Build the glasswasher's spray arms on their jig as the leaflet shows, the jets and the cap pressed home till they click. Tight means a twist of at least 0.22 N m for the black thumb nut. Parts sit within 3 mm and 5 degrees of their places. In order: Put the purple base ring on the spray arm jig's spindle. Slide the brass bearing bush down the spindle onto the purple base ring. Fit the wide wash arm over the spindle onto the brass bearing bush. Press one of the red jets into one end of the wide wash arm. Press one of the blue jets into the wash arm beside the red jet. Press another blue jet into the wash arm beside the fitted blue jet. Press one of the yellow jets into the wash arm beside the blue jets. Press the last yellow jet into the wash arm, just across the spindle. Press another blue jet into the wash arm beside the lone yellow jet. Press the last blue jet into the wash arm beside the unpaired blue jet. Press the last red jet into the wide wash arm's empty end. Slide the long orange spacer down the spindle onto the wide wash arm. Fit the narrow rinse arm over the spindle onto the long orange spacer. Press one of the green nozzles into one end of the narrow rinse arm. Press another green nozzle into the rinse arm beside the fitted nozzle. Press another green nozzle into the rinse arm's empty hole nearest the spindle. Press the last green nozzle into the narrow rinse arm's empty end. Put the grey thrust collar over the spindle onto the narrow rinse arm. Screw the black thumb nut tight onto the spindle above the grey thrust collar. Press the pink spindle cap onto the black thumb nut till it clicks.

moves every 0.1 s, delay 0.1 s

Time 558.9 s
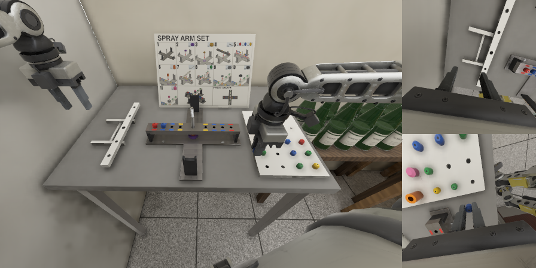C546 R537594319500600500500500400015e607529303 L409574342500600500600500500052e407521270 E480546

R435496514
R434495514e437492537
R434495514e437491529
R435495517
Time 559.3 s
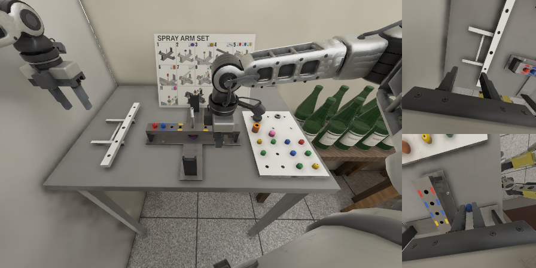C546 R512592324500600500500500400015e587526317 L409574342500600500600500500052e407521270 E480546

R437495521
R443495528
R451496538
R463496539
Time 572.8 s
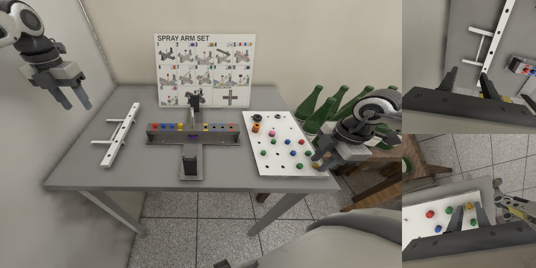C546 R593606312500600499500499400028e629540250 L409574342500600500600500500052e407521270 E480546

hold
hold
hold
R500500500500500500472
hold
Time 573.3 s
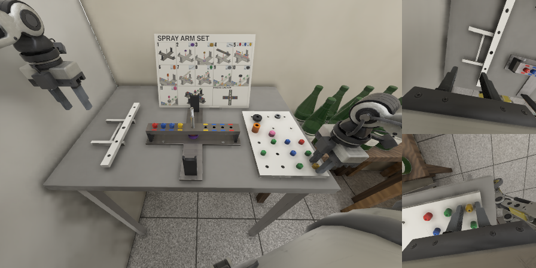C546 R593607312500600500500500400028e629539251 L409574342500600500600500500052e407521270 E480546

hold
hold
R500495500
R500486500
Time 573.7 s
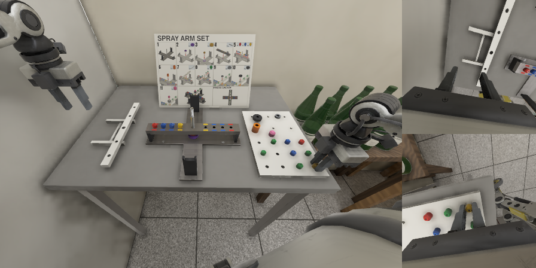C546 R593607312500600500500500400015e629539251 L409574342500600500600500500052e407521270 E480546

R491477503
R477472509e499502520
R461475516
R449483521
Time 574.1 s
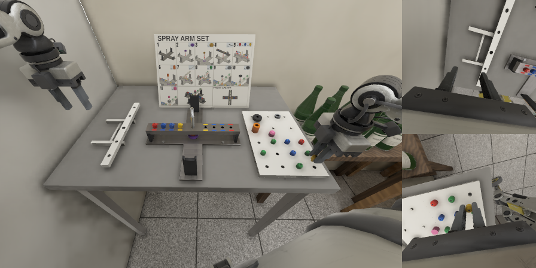C546 R587597315500600500500500400015e629540254 L409574342500600500600500500052e407521271 E480546

R442489523
R440491524
R440491523
R440490523
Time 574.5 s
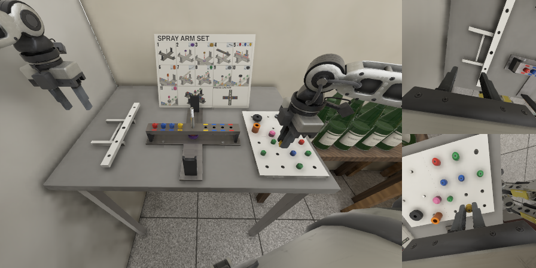C546 R559591326500600499500499400015e619532287 L409574342500600500600500500052e407521270 E480546

R440490524
R440490524e453483550
R440491523
R440490524
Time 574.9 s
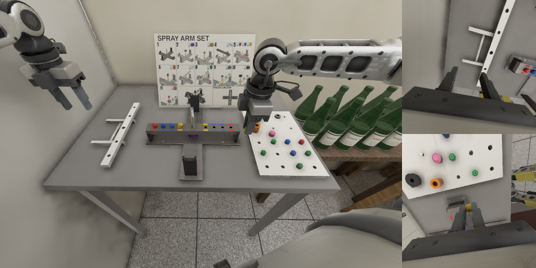C546 R536588334500600499499499400015e605527304 L409574342500600500600500500052e407521270 E480546

R441492523
R443494522
R456502517
R476512509
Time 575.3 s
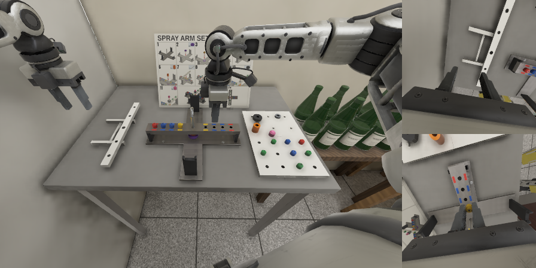C546 R511585344500600499499499400015e581523319 L409574342500600500600500500052e407521270 E480546

R493515504
R499508502
R500502500
hold
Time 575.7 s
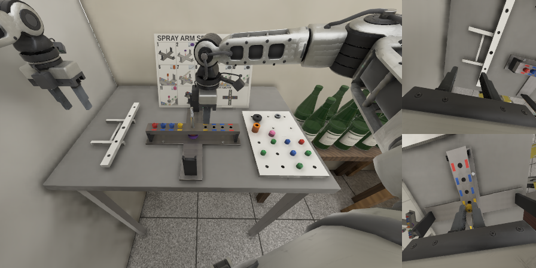C546 R507589345500600500500500400015e575525321 L409573342500600500600500500052e407521270 E480546

hold
R501506500
R500510499
R500512499
